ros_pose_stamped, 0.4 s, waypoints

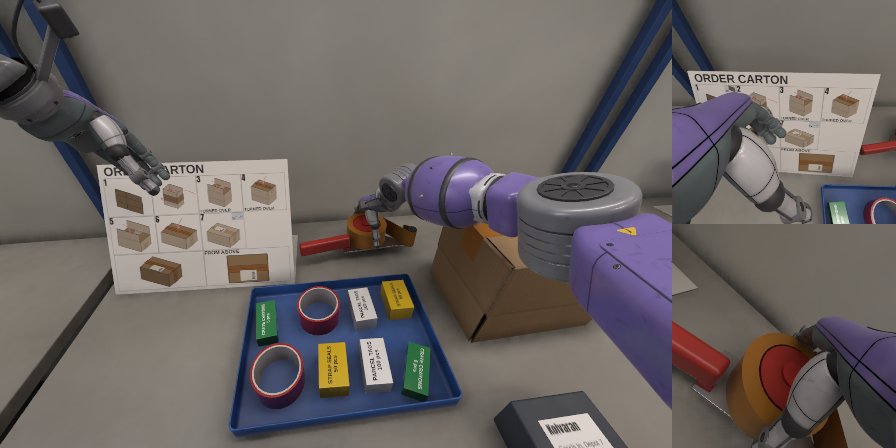R 724 -178 62, 1 -1 -100, 98 18 1, 96, tips 16 -11 123, 22 114 119, 5 108 126, -12 100 122. L 564 209 327, -9 -47 -88, -91 -31 26, 80, tips 15 1 125, 21 -94 125, 4 -94 125, -12 -95 122. Base. Head -8 37. Camera 171 -12 513, 79 -11 -60, -14 -99 0
right_pose: {position: {x: 0.7240, y: -0.1780, z: 0.0619}, orientation: {x: 0.641, y: 0.768, z: -0.001, w: 0.005}}
right_gripper: {position: 0.0960}
right_thumb: {thumb_x: 0.0165, thumb_y: -0.0112, thumb_z: 0.1228}
right_index: {index_x: 0.0216, index_y: 0.1143, index_z: 0.1192}
right_middle: {middle_x: 0.0046, middle_y: 0.1076, middle_z: 0.1256}
right_ring: {ring_x: -0.0121, ring_y: 0.1003, ring_z: 0.1221}
left_pose: {position: {x: 0.5640, y: 0.2090, z: 0.3266}, orientation: {x: 0.803, y: -0.542, z: 0.098, w: 0.229}}
left_gripper: {position: 0.0801}
left_thumb: {thumb_x: 0.0151, thumb_y: 0.0008, thumb_z: 0.1246}
left_index: {index_x: 0.0211, index_y: -0.0941, index_z: 0.1251}
left_middle: {middle_x: 0.0042, middle_y: -0.0945, middle_z: 0.1250}
left_ring: {ring_x: -0.0122, ring_y: -0.0945, ring_z: 0.1216}
base: {forward: 0.0000, left: 0.0000, turn_left: 0.000}
head: {pan: -0.139, tilt: 0.645}

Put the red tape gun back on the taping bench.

right_pose: {position: {x: 0.7233, y: -0.1770, z: 0.0325}, orientation: {x: 0.641, y: 0.768, z: 0.001, w: 0.006}}
right_gripper: {position: 0.0922}
right_thumb: {thumb_x: 0.0134, thumb_y: 0.0206, thumb_z: 0.1248}
right_index: {index_x: 0.0200, index_y: 0.0756, index_z: 0.1273}
right_middle: {middle_x: 0.0049, middle_y: 0.0804, middle_z: 0.1262}
right_ring: {ring_x: -0.0108, ring_y: 0.0940, ring_z: 0.1231}
left_pose: {position: {x: 0.5636, y: 0.2092, z: 0.3268}, orientation: {x: 0.802, y: -0.542, z: 0.098, w: 0.229}}
left_gripper: {position: 0.0797}
left_thumb: {thumb_x: 0.0151, thumb_y: 0.0002, thumb_z: 0.1246}
left_index: {index_x: 0.0212, index_y: -0.0939, index_z: 0.1252}
left_middle: {middle_x: 0.0042, middle_y: -0.0939, middle_z: 0.1250}
left_ring: {ring_x: -0.0120, ring_y: -0.0940, ring_z: 0.1217}
base: {forward: 0.0001, left: -0.0001, turn_left: 0.000}
